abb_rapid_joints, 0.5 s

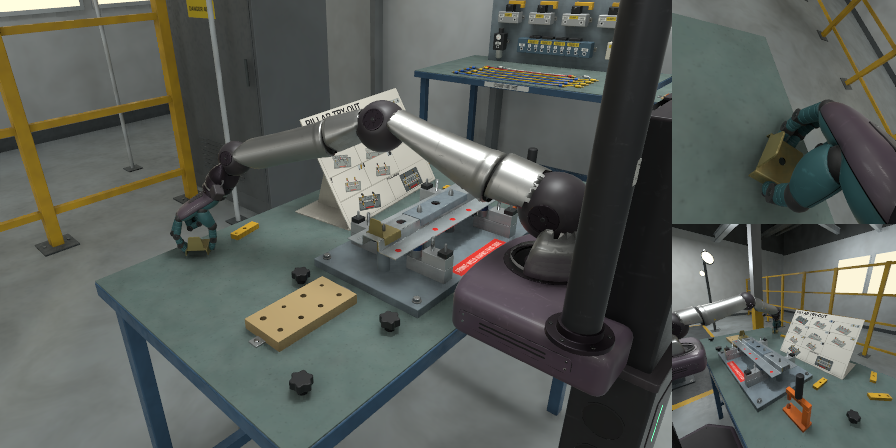R joints -6 76 32 35 -13 41 -32, 775 272 3, 0 0 -100, 70 72 0, 46, tips 15 14 124, 23 76 125, 6 76 125, -10 42 56, -22 42 51. Torso joints 685. Base. Camera -244 794 591, 64 -62 -45, -71 -71 -4
MoveAbsJ [-6.3,75.9,32.2,34.7,-13.0,40.8,-32.3], vmax, fine, tool0;
g_MoveTo 46.3;
Set_thumb [15.0,14.3,124.4];
Set_index [23.5,75.6,125.4];
Set_middle [5.8,75.7,125.1];
Set_ring [-10.3,42.4,55.8];
Set_little [-21.9,41.6,50.8];
Set_torso [685.1];
Set_base [0.0,0.0,0.0];

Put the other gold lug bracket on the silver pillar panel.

MoveAbsJ [-12.6,49.6,4.2,72.2,-12.9,22.3,12.9], vmax, fine, tool0;
g_MoveTo 31.3;
Set_thumb [17.1,36.6,120.3];
Set_index [22.6,64.3,123.9];
Set_middle [5.5,64.4,122.0];
Set_ring [-10.7,42.7,55.5];
Set_little [-21.6,41.7,50.6];
